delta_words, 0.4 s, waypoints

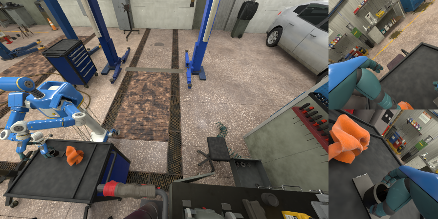R -1126 1156 322, 0 100 0, 36 0 -93, 59, tips 15 6 124, 21 80 125, 4 80 125. L -999 866 255, 0 100 0, 6 0 100, 96, tips 15 12 123, 21 -106 124, 4 -106 125. Base. Camera 2273, 0 80 61, 100 -1 0

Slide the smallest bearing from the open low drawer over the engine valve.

R up 1 near 1 open 14t500497500i500510500m500512500 L right 0 tipaway 0
